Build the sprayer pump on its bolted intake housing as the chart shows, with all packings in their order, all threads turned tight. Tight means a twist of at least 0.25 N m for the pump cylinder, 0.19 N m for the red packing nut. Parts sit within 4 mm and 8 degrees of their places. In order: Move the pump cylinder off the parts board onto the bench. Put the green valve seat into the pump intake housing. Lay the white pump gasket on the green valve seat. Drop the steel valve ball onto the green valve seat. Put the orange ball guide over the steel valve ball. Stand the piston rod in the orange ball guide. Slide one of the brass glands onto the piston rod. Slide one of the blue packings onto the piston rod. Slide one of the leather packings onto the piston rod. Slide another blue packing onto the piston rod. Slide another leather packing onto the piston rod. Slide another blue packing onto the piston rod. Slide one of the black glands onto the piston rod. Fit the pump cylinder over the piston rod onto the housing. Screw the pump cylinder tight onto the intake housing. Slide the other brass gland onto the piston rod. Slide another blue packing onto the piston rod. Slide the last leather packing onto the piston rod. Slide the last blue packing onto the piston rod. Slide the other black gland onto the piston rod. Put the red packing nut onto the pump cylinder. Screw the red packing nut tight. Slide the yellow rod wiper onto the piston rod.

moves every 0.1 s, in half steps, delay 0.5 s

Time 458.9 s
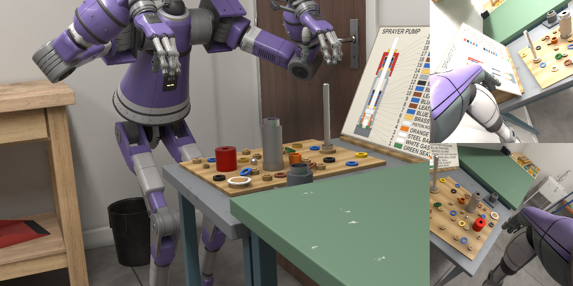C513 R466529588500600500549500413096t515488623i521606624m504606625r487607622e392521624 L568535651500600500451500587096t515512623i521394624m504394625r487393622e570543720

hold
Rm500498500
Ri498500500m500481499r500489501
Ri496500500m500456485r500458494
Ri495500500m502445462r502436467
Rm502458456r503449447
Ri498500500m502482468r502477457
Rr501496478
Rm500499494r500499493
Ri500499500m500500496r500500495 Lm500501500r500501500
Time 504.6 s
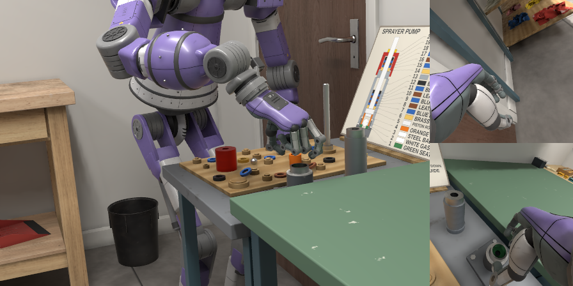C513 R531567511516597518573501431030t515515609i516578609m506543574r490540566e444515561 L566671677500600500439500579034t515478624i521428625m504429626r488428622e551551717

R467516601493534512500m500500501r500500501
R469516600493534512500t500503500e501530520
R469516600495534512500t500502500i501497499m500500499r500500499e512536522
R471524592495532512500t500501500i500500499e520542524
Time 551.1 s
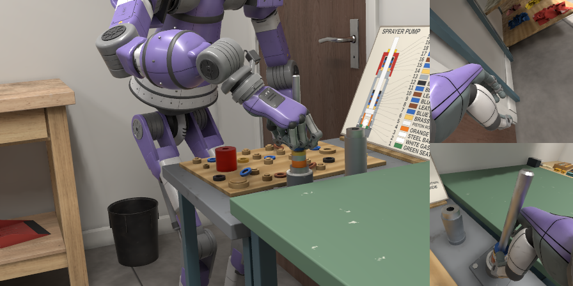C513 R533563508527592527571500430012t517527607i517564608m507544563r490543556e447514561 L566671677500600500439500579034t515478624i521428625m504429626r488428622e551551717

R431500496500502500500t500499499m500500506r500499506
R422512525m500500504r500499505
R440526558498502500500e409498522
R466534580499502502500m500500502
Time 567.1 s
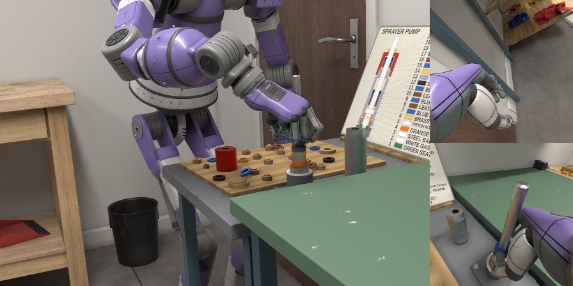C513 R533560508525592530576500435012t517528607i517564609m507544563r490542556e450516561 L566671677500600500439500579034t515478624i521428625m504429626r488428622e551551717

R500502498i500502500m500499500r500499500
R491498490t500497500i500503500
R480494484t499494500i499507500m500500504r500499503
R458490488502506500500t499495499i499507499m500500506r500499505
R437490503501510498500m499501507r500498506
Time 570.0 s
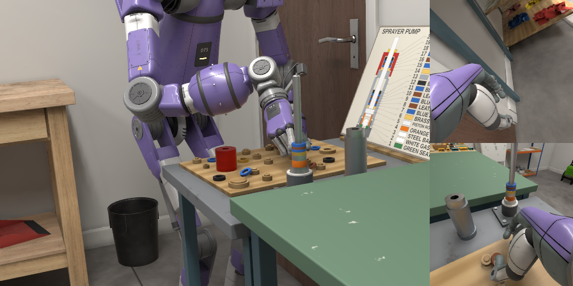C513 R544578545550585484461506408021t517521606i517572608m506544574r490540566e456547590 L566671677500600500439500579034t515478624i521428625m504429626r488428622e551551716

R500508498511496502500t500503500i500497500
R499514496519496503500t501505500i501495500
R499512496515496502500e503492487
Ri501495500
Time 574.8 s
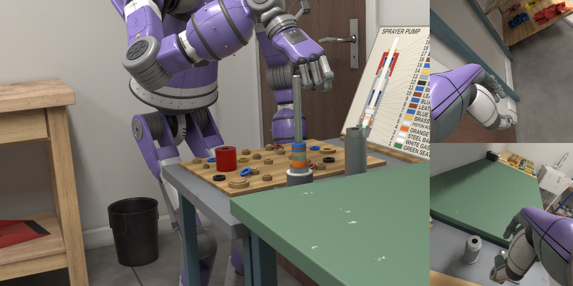C513 R546547532523597506527499404022t517521606i517573608m506543574r490540566e459525567 L566671677500600500439500579034t515478624i521428625m504429626r488428622e551551717

R495574528
R497554513500502500500
R499526504500502500500
R500510502
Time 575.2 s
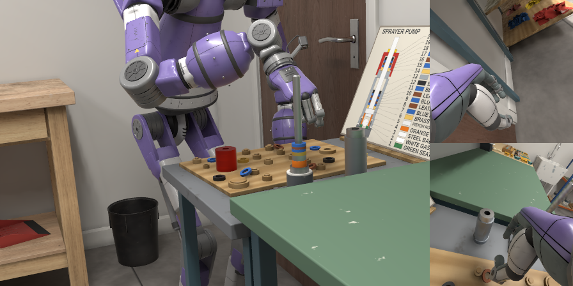C513 R545564542526596505519500402022t517521606i517573608m506543574r490540566e454536575 L566671677500600500439500579034t515478624i521428625m504429626r488428622e551551717

hold
hold
hold
R496498501503492503500
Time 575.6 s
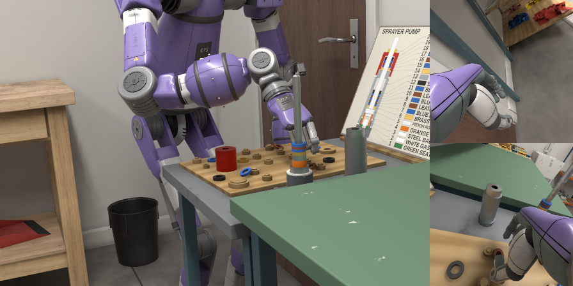C513 R544576546527596504516500401022t517521606i517573608m506543574r490540566e452540580 L566671677500600500439500579034t515478624i521428625m504429626r488428622e551551717

R495496503508484508500
R493494506513478511500
R492494508513476511500
R492492508514474513500
R492494508515472513500
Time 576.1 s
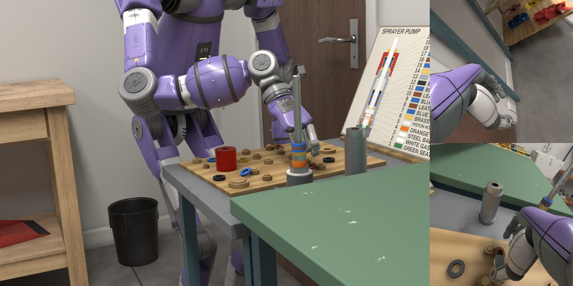C513 R544576546525596507520502402022t517521606i517573608m506543574r490540566e452540580 L566671677500600500439500579034t515478624i521428625m504429626r488428622e551551717

R492500508515472513500
R492510508514474513500
R493520506511480510500
R497528503508488506500
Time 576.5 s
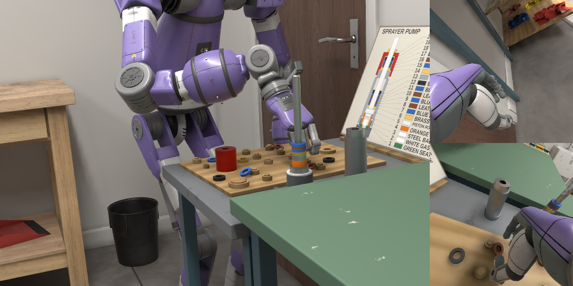C513 R542575548516597518534512407022t517521606i517573608m506543574r490540566e451536576 L566671677500600500439500579034t515478624i521428625m504429626r488428622e551551717

R499522502503494503500
hold
hold
hold
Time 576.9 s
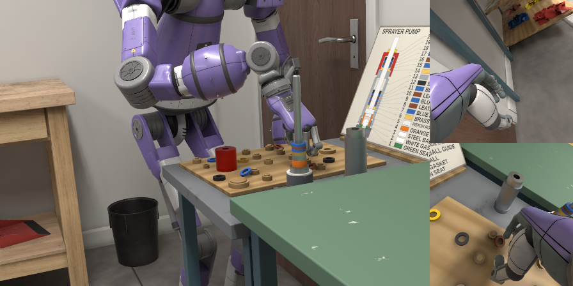C513 R540577550504596529548524416022t517521606i517573608m506543574r490540566e452533573 L566671677500600500439500579034t515478624i521428625m504429626r488428622e551551717

R500506500
R500514500
R500518502
R499514504
R498510507
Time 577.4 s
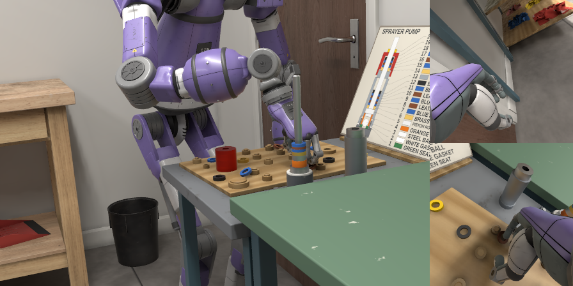C513 R540579550501595531550526418022t517521606i517573608m506543574r490540566e453534573 L566671677500600500439500579034t515478624i521428625m504429626r488428622e551551717

R495512512
R494512516i500500501
R492514516i500499501
R493514514
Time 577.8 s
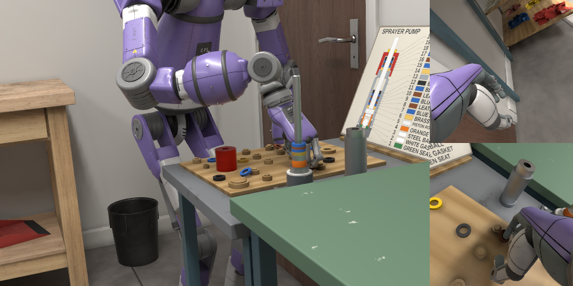C513 R540582550501595530550525417021t517521606i517572607m506543574r490540566e453535574 L566671677500600500439500579034t515478624i521428625m504429626r488428622e551551717

hold
Ri500499501
Ri500499501
hold
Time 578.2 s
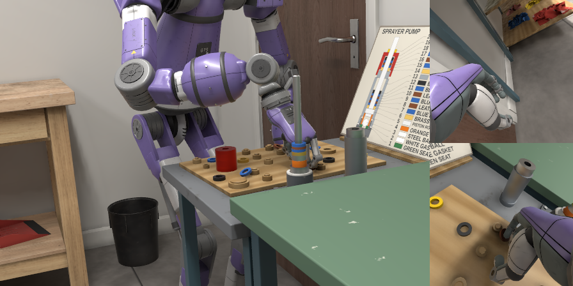C513 R539582551503596529550524417022t517521606i516574607m506543574r490540566e451535575 L566671677500600500439500579034t515478624i521428625m504429626r488428622e551551716

R499504502
R500494500502498500500e496492493
R501478498501496496500
R507472488496490484500
R514478480492484475500
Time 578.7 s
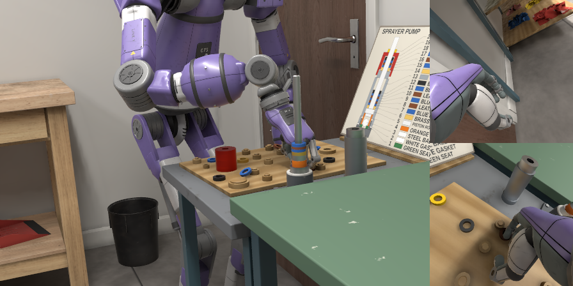C513 R539583553502595530550525417021t517521606i517572607m506543574r490540566e451536575 L566671677500600500439500579034t515478624i521428625m504429626r488428622e551551717

R514490474490482469500
R514500474490482467500
R511518479492486475500
R509530485494490483500
R505528495498494490500
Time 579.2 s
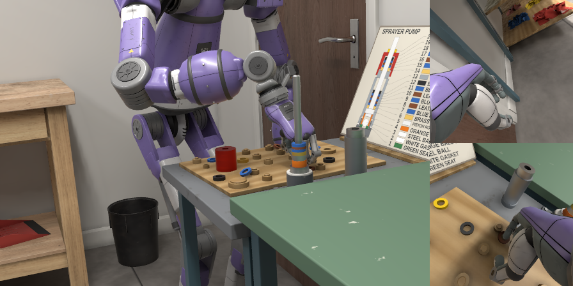C513 R540579550509596527558517420021t517521606i517572608m506543574r490540566e448534574 L566671677500600500439500579034t515478624i521428625m504429626r488428622e551551717

hold
hold
hold
R500508500t501504500i501495500
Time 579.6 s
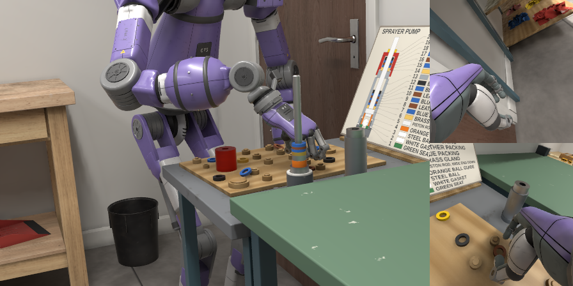C513 R543580546523594524567503426021t517521606i517572608m506543574r490540566e443535575 L566671677500600500439500579034t515478624i521428625m504429626r488428622e551551717

R500514502t501505500
R500512502i501495500
Rt500503500i500495500
Ri500495500
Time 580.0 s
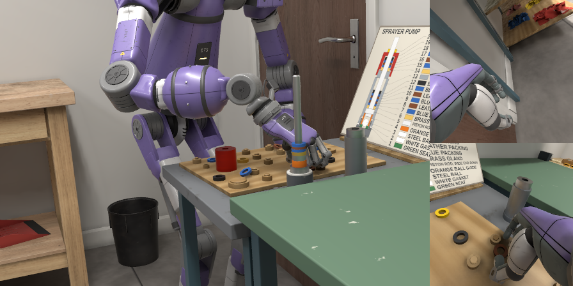C513 R544583546525594524569500427021t517521606i517572608m506543574r490540566e443536576 L566671677500600500439500579034t515478624i521428625m504429626r488428622e551551717

Rt500502500i501495500
Rt499499500i500499499
Rt500501499i501497498m500500499r500500499
Rt500504498i501495497m500500497r500500497
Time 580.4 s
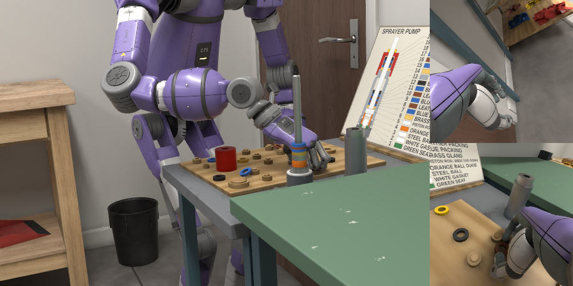C513 R544585546525594524569500427013t517526606i518566608m506543574r490540566e443536576 L566671677500600500439500579034t515478624i521428625m504429626r488428622e551551717

R500498500t500503499i500497499
R500488500m500500497r500500497
R500472498m500500497r500500497
R498444490t500502498i501496498m500500497
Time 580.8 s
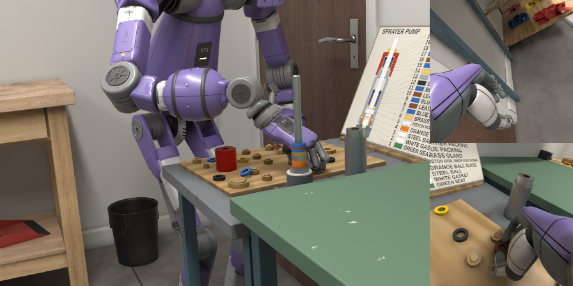C513 R544585546525594524569500427012t517526606i518563608m506543574r490540566e443536576 L566671677500600500439500579034t515478624i521428625m504429626r488428622e551551717

R494422483m500500497r500500497
R491404473
R490398467m500500497r500501498
R489398464500498500500e497452464
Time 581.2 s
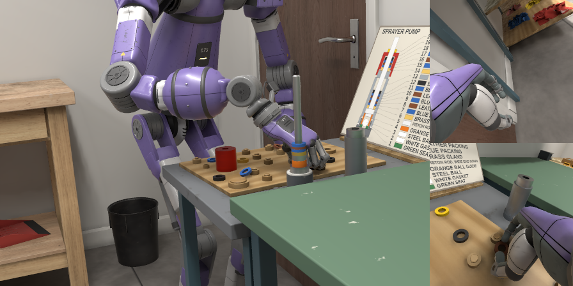C513 R544582546525594524569500427011t517527607i517564608m506543570r490541562e443535576 L566671677500600500439500579034t515478624i521428625m504429626r488428622e551551717

R489396464
R487396464m500501498r500501498
R487398464
R488396460
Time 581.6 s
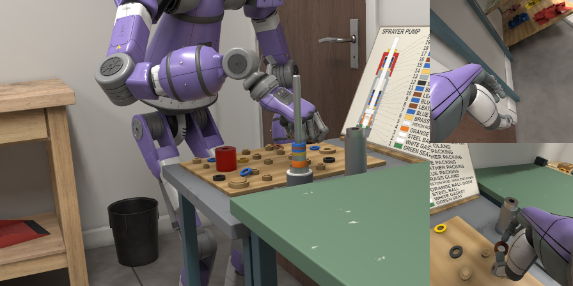C513 R542564541525594523569500427011t518527607i518564608m506543567r490541559e442529570 L566671677500600500439500579034t515478624i521428625m504429626r488428622e551551717

R488400458500498502500
R482416443
R476438428500498500500
R469468409500498500500
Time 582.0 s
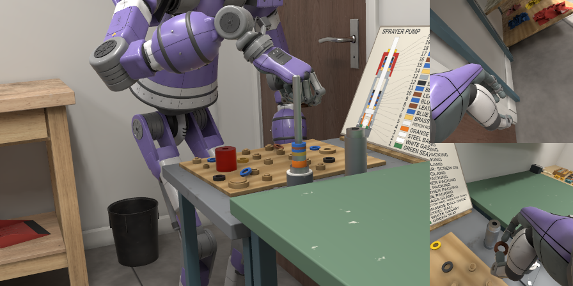C513 R539540532525594524569500428012t518527607i518564608m506544564r490542557e442519564 L566671677500600500439500579034t515478624i521428625m504429626r488428622e551551717

R469498407500498500500i501495498
R475512424500498500500t500503498r500501500
R482514445i501494497m500501499
R491512471r500501499
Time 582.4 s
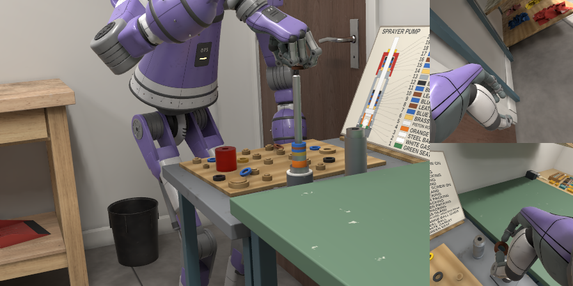C513 R534524519524594524570500429012t518527606i518564608m506544564r490542557e445510559 L566671677500600500439500579034t515478624i521428625m504429626r488428622e551551717

hold
Rt499503498
hold
R500500502
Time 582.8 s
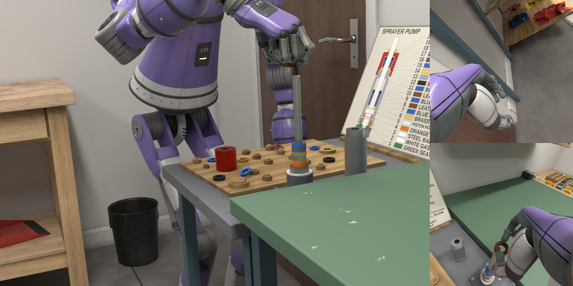C513 R529526505524594525571501430012t518528607i518564608m506545563r490543556e449506557 L566671677500600500439500579034t515478624i521428625m504429626r488428622e551551717

R508500508501500498500
R514502515505500495500
R516506517505500495500
R514508513503500497500
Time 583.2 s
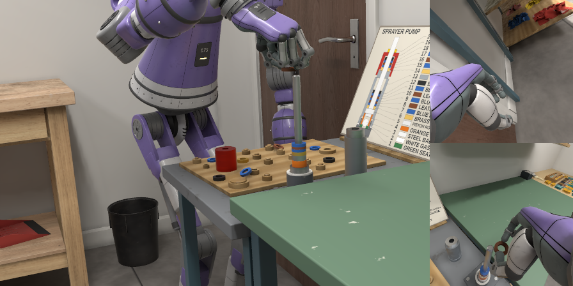C513 R529526504524594525571500430012t518528607i518564608m506545563r490543556e449506557 L566671677500600500439500579034t515478624i521428625m504429626r488428622e551551717

R508512508
R503516503
R500518500
R500522500
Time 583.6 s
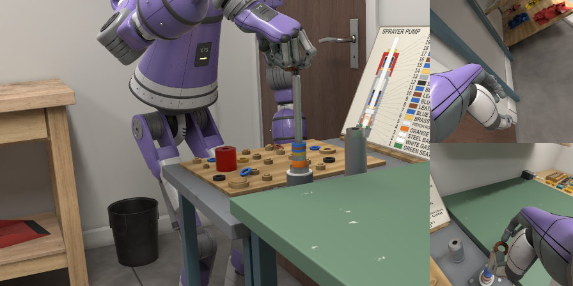C513 R532527507526593527571500430012t518528607i518564608m506545563r490543556e449507557 L566671677500600500439500579034t515478624i521428625m504429626r488428622e551551717

R500534500
R500550500
R500570500501500498500
R500586500e493530514
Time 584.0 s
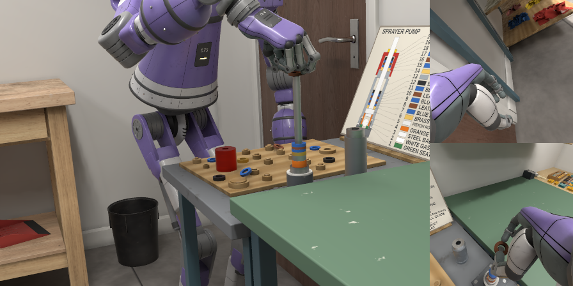C513 R533530508527592527571500430012t518528607i518564608m506545563r490543556e450509558 L566671677500600500439500579034t515478624i521428625m504429626r488428622e551551717

R500594500
R498590499
R500566500
R500540500
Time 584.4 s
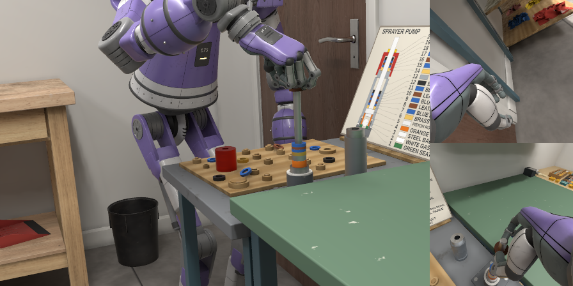C513 R533542508527592528571500430012t518528607i518564608m506545563r490543556e449513560 L566671677500600500439500579034t515478624i521428625m504429626r488428622e551551717

R500520500
hold
hold
hold
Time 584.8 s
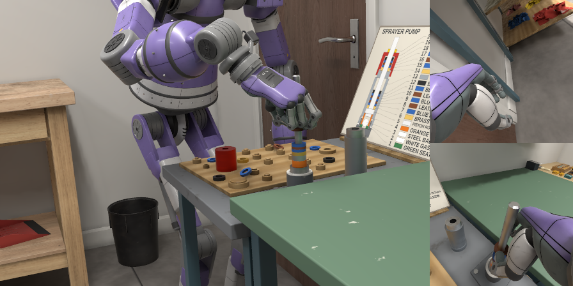C513 R533557508528592528571500430012t518528607i518564608m506545563r490543556e449519563 L566671677500600500439500579034t515478624i521428625m504429626r488428622e551551717

R500502500t499502499i500497499
R500504500t499500500i500499500
Rt500499500i500501500
R498500499t500498500i500502500
R491498490t500497500i500503500
R480494484t499493501i499508500m500499504r500498504
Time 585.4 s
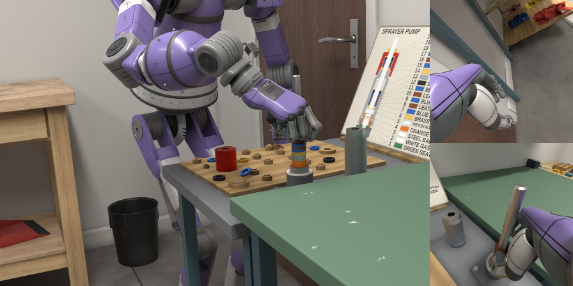C513 R533560508528592528571500430012t518528607i518564608m506545563r490543556e449520563 L566671677500600500439500579034t515478624i521428625m504429626r488428622e551551717

R463486493500498500500t499495500i499506499m500500506r500499505
R445480509500496500500m500500506r500499505
R434476541498494500500t500500499m500500506r500499506
R433476570500494500500m500499505
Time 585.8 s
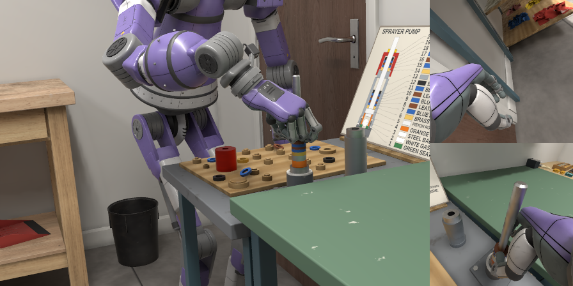C513 R532560507528592528571500430015t517526607i518566608m506545563r490543556e449520563 L566671677500600500439500579034t515478624i521428625m504429626r488428622e551551717

R440480591500490502500m500499504r500499504
R452486600500488502500e404482528
R483500605500486500500e431486523
R512514608500482500500
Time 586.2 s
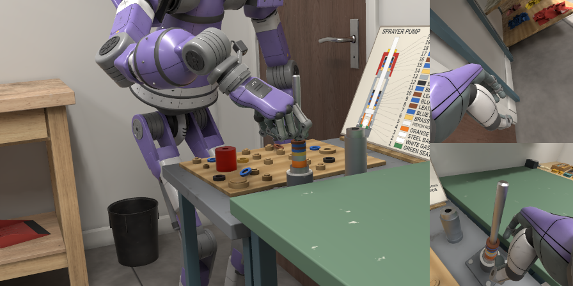C513 R522556510527592528573499431023t517521607i517572608m506545570r490542562e439520565 L566671677500600500439500579034t515478624i521428625m504429626r488428622e551551717

R539526600500482500500
R555532591500482502500
R566534591500482502500
R567532587500482500500
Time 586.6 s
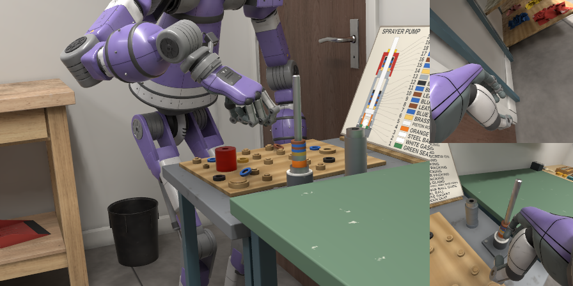C513 R513553530524593528578499437022t517521607i517572608m506544574r490541565e419517570 L566671677500600500439500579034t515478624i521428625m504429626r488428622e551551717

R567534589500482500500
R567536587498482500500
R566534585498482500500
R567534587498482500500
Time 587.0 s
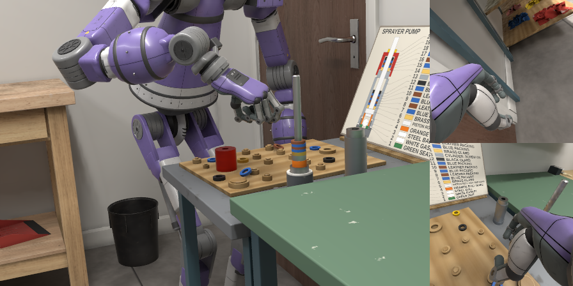C513 R523560549519593531585500447022t517521607i517572608m506544574r490541566e423523572 L566671677500600500439500579034t515478624i521428625m504429626r488428622e551551717

R564534585498482500500
R562536584498482500500
R558540576500484500500
R551544566500488500500
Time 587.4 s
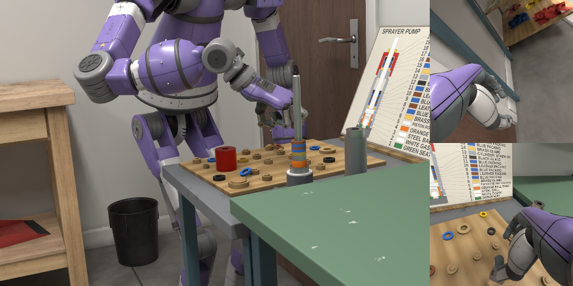C513 R537567568515593532591500459022t517521607i517572608m506544574r490541566e435532575 L566671677500600500439500579034t515478624i521428625m504429626r488428622e551551717

R533546543498492500500
R513542521
R501526506
hold
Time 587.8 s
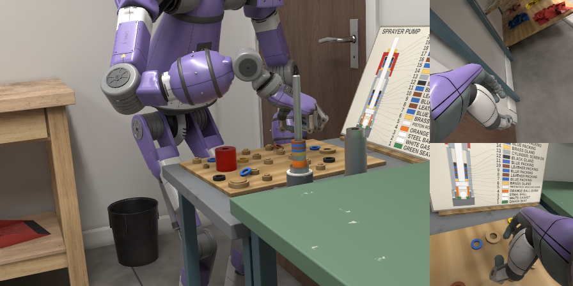C513 R549573583510594533595500470022t517521607i517572608m506544574r490541566e448540579 L566671677500600500439500579034t515478624i521428625m504429626r488428622e551551717

hold
hold
R502506500t500503500i500497500
R502514500t500505500i500495500
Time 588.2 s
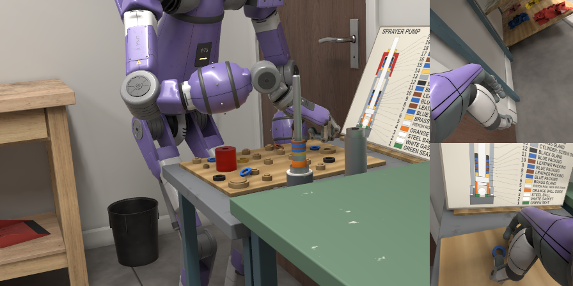C513 R555583591508594533597500475022t517521607i517572608m506544574r490541566e452543583 L566671677500600500439500579034t515478624i521428625m504429626r488428622e551551717

hold
Ri500495500
R500500500t501502500i501495500
Ri501495500
Rt501503500i501495500
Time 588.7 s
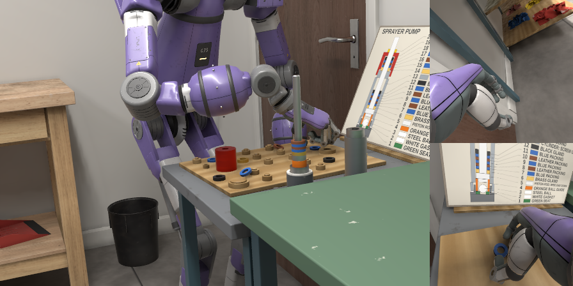C513 R555584591509594533597500475020t517523607i517571608m506544574r490541566e452543584 L566671677500600500439500579034t515478624i521428625m504429626r488428622e551551717

Rt500499500i500499500
Rt499502498i500498498m500500499
R500498500t500505497i501496497m500500497r500500497
R500486500
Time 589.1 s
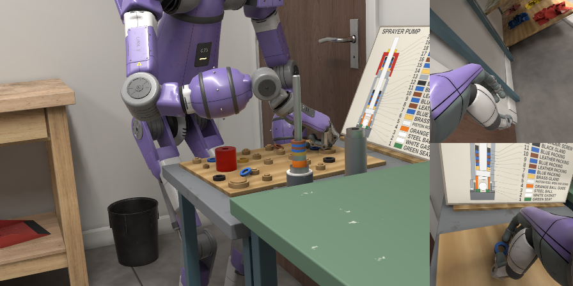C513 R555585591509594533597500475012t517527607i518564608m506544574r490541566e452543584 L566671677500600500439500579034t515478624i521428625m504429626r488428622e551551717

R499470496t500505498i501493498m500500497r500500497
R492450475502504500500m500500497r500500497
R486434450502508500500m500500497
R480424429500510500500m500500497r500500497
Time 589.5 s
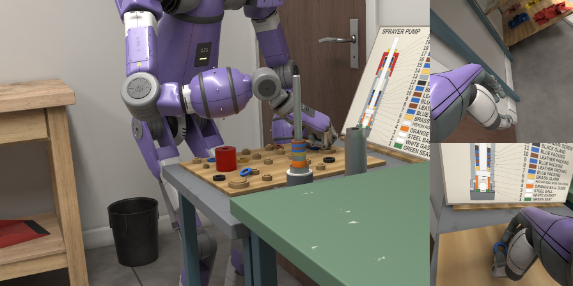C513 R555585591508594533597500475012t517527606i518564608m506544573r490541565e452543584 L566671677500600500439500579034t515478624i521428625m504429626r488428622e551551717

R479426421500512500500
R475426415500514500500m500500497r500501497
R475428415500514500500e484456461
R477424413500514500500
